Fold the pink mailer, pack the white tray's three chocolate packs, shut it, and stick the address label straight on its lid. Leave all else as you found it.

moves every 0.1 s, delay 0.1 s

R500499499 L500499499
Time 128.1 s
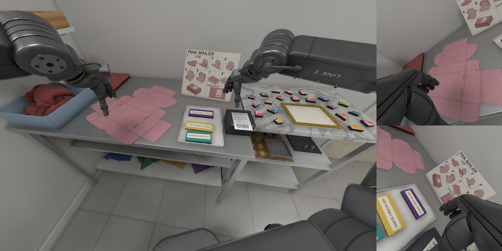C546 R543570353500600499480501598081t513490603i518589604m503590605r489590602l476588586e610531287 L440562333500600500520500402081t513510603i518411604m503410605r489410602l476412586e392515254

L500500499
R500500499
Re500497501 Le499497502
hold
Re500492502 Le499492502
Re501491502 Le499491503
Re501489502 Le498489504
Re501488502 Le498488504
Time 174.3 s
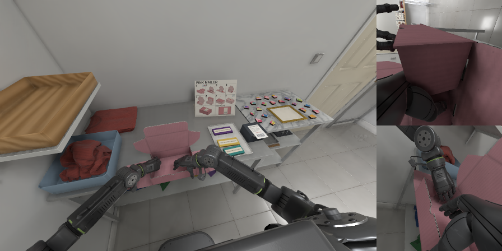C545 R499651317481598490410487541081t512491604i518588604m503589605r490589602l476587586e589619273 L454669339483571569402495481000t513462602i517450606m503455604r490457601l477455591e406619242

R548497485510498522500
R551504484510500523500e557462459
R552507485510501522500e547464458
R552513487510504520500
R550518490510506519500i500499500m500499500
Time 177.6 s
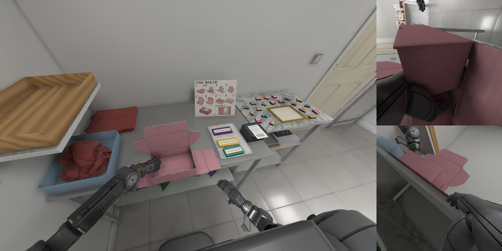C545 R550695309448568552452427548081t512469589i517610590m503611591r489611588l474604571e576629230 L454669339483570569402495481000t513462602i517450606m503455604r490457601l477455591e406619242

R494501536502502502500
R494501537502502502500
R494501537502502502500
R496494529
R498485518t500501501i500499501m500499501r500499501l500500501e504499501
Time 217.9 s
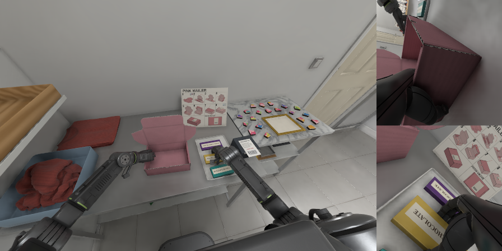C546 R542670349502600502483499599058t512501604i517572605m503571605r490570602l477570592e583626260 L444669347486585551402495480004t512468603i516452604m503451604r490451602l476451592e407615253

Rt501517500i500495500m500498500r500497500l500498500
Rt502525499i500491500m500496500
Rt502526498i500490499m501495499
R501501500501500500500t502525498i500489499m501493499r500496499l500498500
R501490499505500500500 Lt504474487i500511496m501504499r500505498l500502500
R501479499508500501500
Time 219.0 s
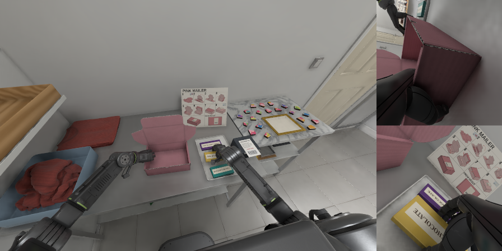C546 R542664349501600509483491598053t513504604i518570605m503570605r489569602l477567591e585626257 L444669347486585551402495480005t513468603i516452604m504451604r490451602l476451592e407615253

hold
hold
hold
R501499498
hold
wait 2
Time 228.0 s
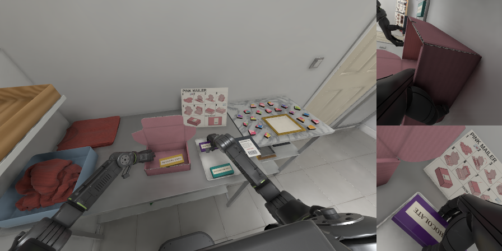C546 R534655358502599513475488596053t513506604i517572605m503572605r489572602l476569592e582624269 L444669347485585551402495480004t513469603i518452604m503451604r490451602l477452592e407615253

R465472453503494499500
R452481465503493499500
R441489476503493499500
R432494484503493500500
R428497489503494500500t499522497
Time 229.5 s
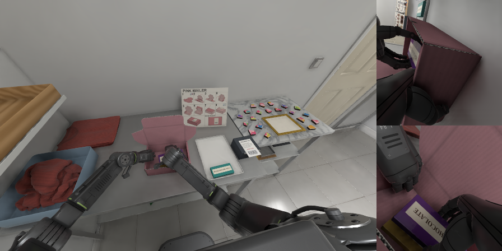C546 R477663344502600508470493595053t513506604i517572605m504572605r489572602l476569592e542629271 L444669347485585551402495480004t513468603i518452604m503451604r490451602l477452592e407615253

R501519500
hold
hold
R501500499t498522497r501496500
hold
hold
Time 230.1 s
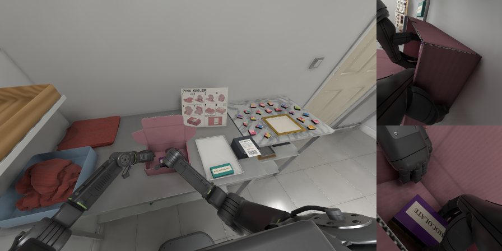C546 R476668344502600504470497595053t512507604i517572605m504572605r490572602l476569592e541628272 L444669347485585551402495480004t514469603i518452604m504451604r490451602l477452592e407615253

Rt499511499i500494500m500497500r500498500
Rt501500500i500499500m500499500r499500500
Rt500499500i500501500m500501500r500501500l500501500
Rt500499500i500502500m500502500r500502500l500502500
R501500499t500499500i500502500m500503500r500503500l500503500
Rt500498500i500503500m500503500r500503500
Rt500493500i500506500m500506500r500506500l500508499
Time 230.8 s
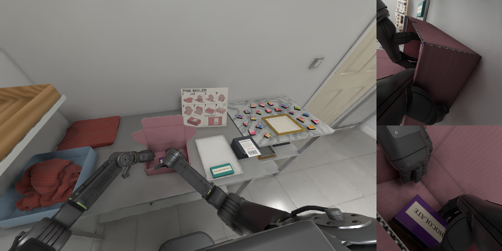C546 R476668344502600504471497595059t512503604i517575605m503575605r490575602l476572592e541629272 L444669347485585551402495480004t514469603i518452604m504451604r490451602l477452592e407615253

Rt500495500l501508498
hold
Rl500503499
R501490499502499500500
R503474497506496499500
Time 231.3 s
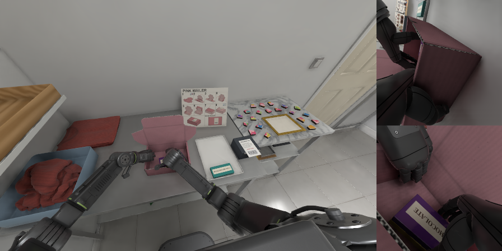C546 R477667344502600505470496595069t512498604i517580605m503580605r490580602l477580590e541629272 L444669347486585551402495480004t514469603i518452604m504451604r490451602l477452592e407615253

R507457494510494499500
R512447491513492499500
R523452487511494499500i500501500r500501500l500501500
R539468481
R553485478502501500500e548505481
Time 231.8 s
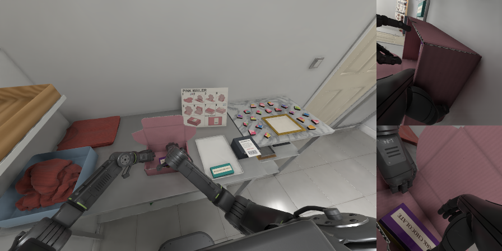C546 R483650341503598519463483591069t512498604i518581605m503580605r490581602l476581590e550630269 L444669347486585551402495480004t514469603i518452604m504451604r490451602l477452592e407615253

R562495475499503500500
R565498475498504501500
R565499474498504500500
R565500475498504500500
R564502477498504500500
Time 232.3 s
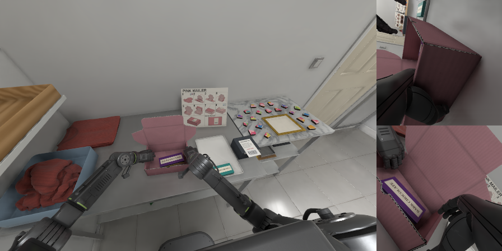C546 R508649331502598518467484593070t512498604i518581605m503580605r490581602l476580590e572631257 L444669347486585551402495480004t514469603i518452604m504451604r490451602l477452592e407615253

R562506481498504500500
R560510486498504500500
R557516492498504500500
R555520497498504501500
R553524501498504501500 Lt504474487i498511496
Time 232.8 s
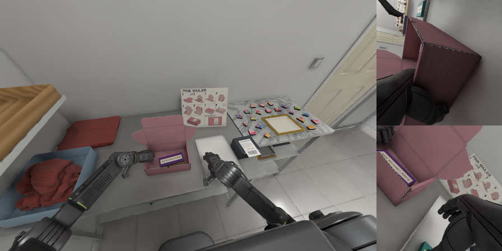C546 R532653326502599515472487595070t512498604i518581605m503580605r490581602l477580590e592623246 L444669347486585551402495480004t514469603i518452604m504451604r490451602l477452592e407615253

R552525503498504500500e533477487
R543521503499504500500e526481491
R528513501e516488495 Li500509496
Re507494498
hold
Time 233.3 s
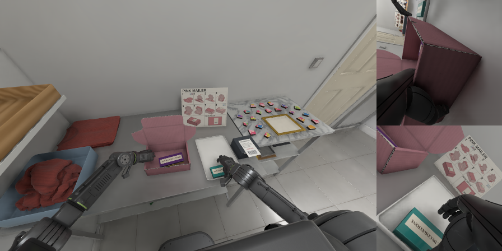C546 R547660327502599513476488596070t512498604i518581605m503580605r490581602l477580590e601616242 L444669347485585551402495480005t513469603i516452604m504451604r490451601l477452592e406615253

hold
hold
R500510506494501499500
R500519512489501499500
R499522512489501499500
R499518508
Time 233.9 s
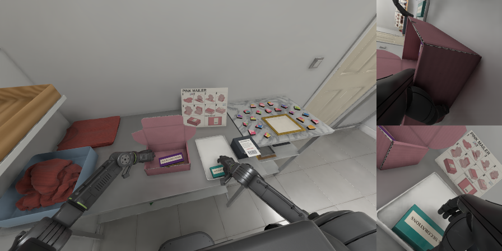C546 R547665329503600506477495597070t512498604i518581605m503580605r490581602l477580590e600617247 L444669347485585551402495480005t513469603i516452604m504451604r490451601l477452592e407615253

R499511505
R498507506
R498507507
R498510506
R499509504
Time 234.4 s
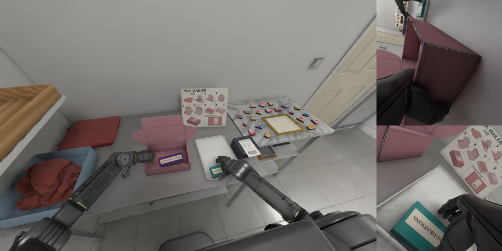C546 R547669332503600502477499597073t512495604i518581605m503580605r490581602l477580590e598619250 L444669347485585551402495480005t513469603i516452604m504451604r490451601l477452592e407615253

Rt501504501i500494500m500494500r500494500l500495502
R501508501t502504501i500489500m500489500r500489500
Rt502508502i500499500m500500501r500495500l500497501
Rt502516502i500500501m500502500
Rt502524503i500498501m500502500
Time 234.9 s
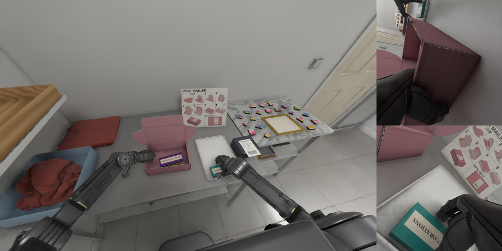C545 R546669333503600500477500597071t511491603i518575606m503575606r490573602l477575592e598619252 L444669347485585551402495480005t513469603i516452604m504451604r490451601l477452592e407615254

Rt503529502i500492501m500497500
Rm500497500
hold
Rt503527501
hold
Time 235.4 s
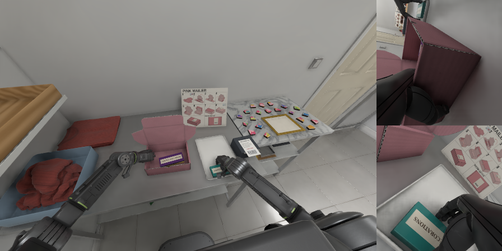C545 R546669333504600500478501597064t510494604i517568607m503574605r490575602l477574592e598619252 L444669348485585551402495480005t513469603i516452604m504451604r490451601l477452592e407615254

hold
hold
hold
hold
R501502500505500501500
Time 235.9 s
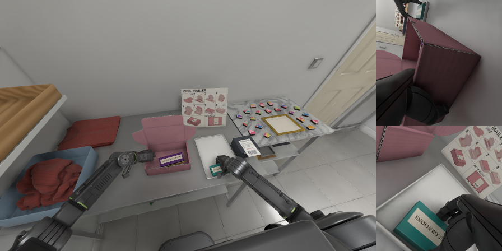C545 R546669333504600500478501597058t509500604i518569607m503573605r490575602l477575592e598619252 L444669348485585551402495480005t513469603i516452604m504451604r490451601l477452592e407615254

R501489500509500501500 Lm500504499l499502499
R501483500510500502500
R501484500t503518498i500490498m500495499r500497500l500498500
Rt500514498i499486498m500492499r500495500l500497500
R500496498502500500500t499515498i499485498m500491499l500497500
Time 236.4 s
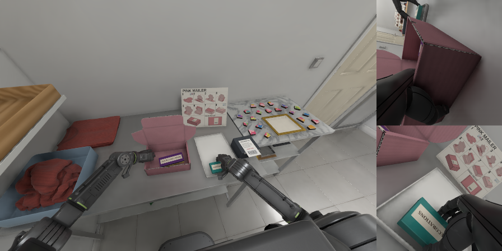C546 R546665332502600508478493597053t512508605i518573606m503574605r490574602l477573592e599618248 L444669347485585550402495480005t513469603i516452604m503451604r490451601l476452591e407614253

Rt499519497i499485498m500492499r500497500l500498499
Rt500521497i500487499l499499499
R498497499l499500498
R487483494501498500500
R474467489503496500500
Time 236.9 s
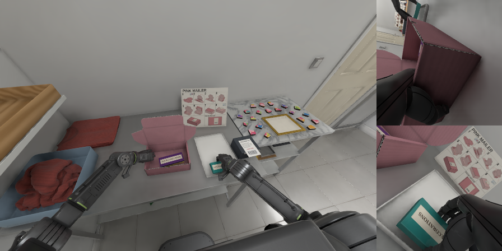C546 R546664332502600509478492597052t511506604i518571605m503572605r489572602l477567593e599618247 L444669347485585551402495480005t513469603i516452604m503451604r490451601l476452591e407615253

R462458486503495500500
R455458488504495500500
R449468495503495500500
R444478503503494500500 Lt503474487l501502500
R439488511503494500500
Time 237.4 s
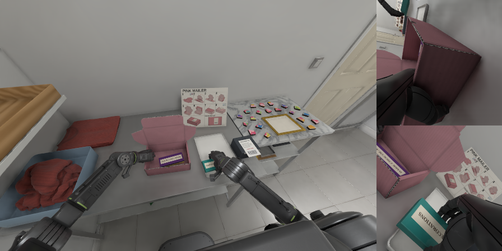C546 R530649329502599514471487595052t511506604i518571605m503572605r490572602l477568591e590624252 L444669347485585551402495480005t513469603i516452604m503451604r490451601l476452591e407615253

R435494515503494499500
R433497518504494500500t500521497
R433499518504494500500
R434500518504494500500
R436502518
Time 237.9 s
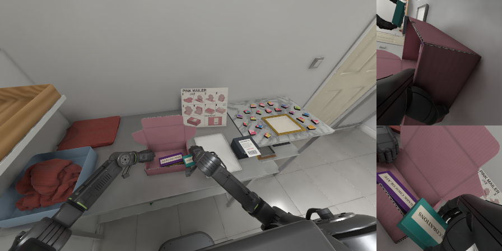C546 R504647336502598518464484592052t510506604i518571605m503572605r489572602l477568591e568630264 L444669347485585551402495480005t513469603i516452604m503451604r490451601l477452592e407615253

R440506517502499501500e449499523
R446511515500502501500
R456519513497506501500
R466525511493508501500
R477530508490507501500
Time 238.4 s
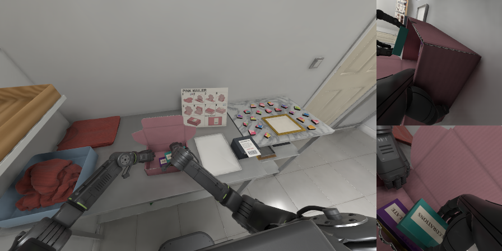C546 R481652342502598518465484592052t510506604i518571605m503572605r489572602l477568591e548629271 L444669347485585551402495480005t513469603i516452604m503451604r490451601l477452592e407615253

R486531505489505500500
R494530503491503500500
R498525501493502500500
R500517500
hold
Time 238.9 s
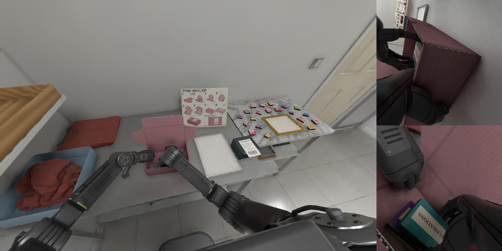C546 R476663344503600505471496596052t510506604i518571605m503572605r490572602l477568591e541628273 L444669347485585551402495480005t513469603i516452604m503451604r490451601l477452592e407615253

hold
hold
Rt501516499i500491500m501495500
Rt500505500i500497500m500498500r500499500
Rt500499500i500501500m500501500r500501500 Li501508497m500505498r500504498l500501499
Rt500499500i500501500m500501500r500502500l500502500
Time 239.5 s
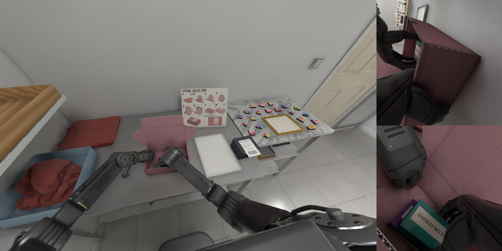C546 R476664344503600504471497596055t509505604i518572605m503572605r489573602l477568591e541628273 L444669347486585551402495480005t513469603i517452604m503451604r490451601l477452592e407615253

Rt500499500i500502500m500502500r500502500l500503500
Rt500498500i500502500m500502500r500503500l500504500 Li499509497l500503499
Rt501495500i500506500m500506500r500505500l500506500
R501500499t502493500i500507500m500507500r500506500l500511497
Rt503495500m500505500
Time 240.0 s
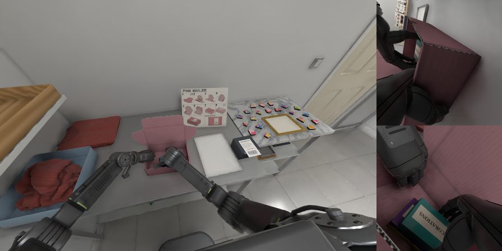C546 R476665344503600504471497596066t509500604i518578606m503579605r489579602l476577591e541628273 L444669347485585550402495480005t513469603i516452604m503451604r490451601l476452591e407615253

Rl500504498
R501497499501499500500t502500501
R503485498504497500500
R505470496508494499500
R510458492512493499500
